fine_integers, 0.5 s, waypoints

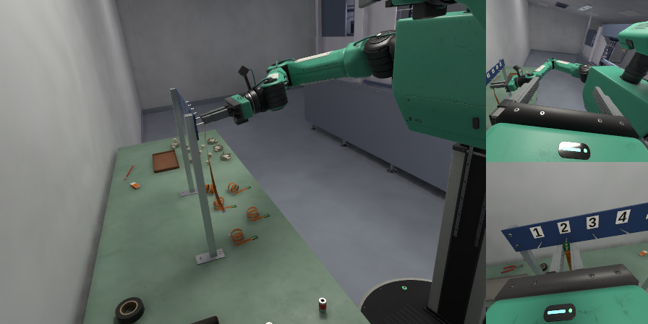R 641 -354 368, 97 -17 -16, -17 -98 0, 14. L 397 48 610, -43 -90 -10, -90 44 -1, 110. Camera 915 474 596, -38 -84 -39, -89 45 -11
64089,-35373,36771,22979,-2021,19648,1354,39726,4847,60982,9211,-14861,8456,11000

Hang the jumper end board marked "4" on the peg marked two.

64617,-35506,36711,22979,-2022,19648,44,39711,4851,60985,9203,-14865,8467,11000
